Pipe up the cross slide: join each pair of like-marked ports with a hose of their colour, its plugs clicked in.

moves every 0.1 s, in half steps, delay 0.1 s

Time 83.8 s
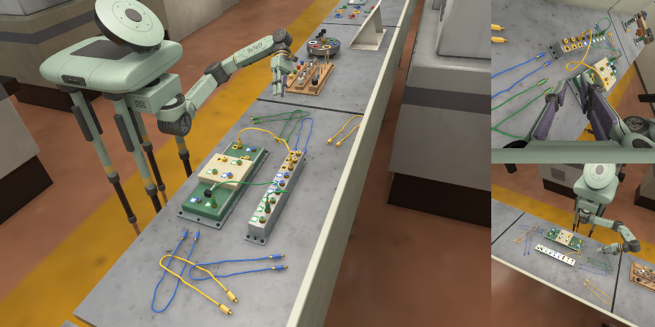C539 R525670569489566425434439456024e451668628

R548530486511476526500
R550532486511476526500
R554532483510474528500
R555532481511474526500
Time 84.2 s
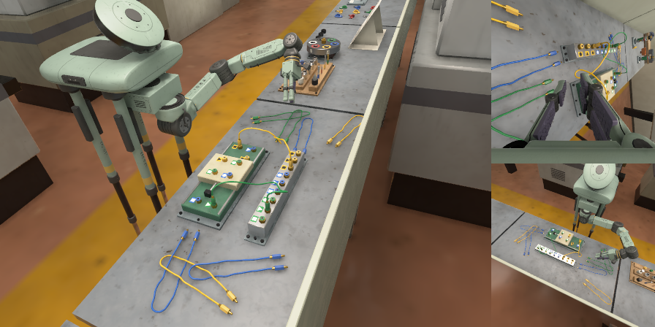C539 R536677565488569429457432441024e459665622

R554534483510474523500
R556534484512474524500
R553534485511474526500
R551532484511472526500
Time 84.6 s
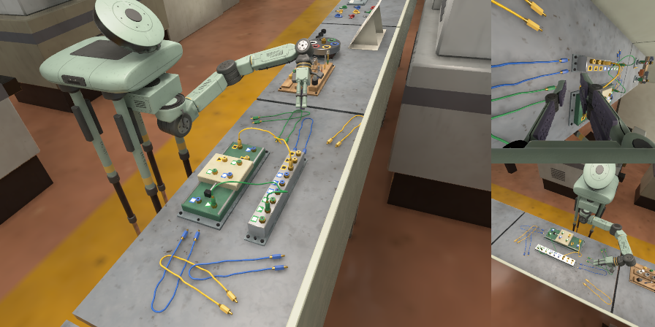C539 R546683562488572432480431431024e466664616

R549532485510472523500
R547530484510472523500
R544530485512474524500
R540528487513474523500
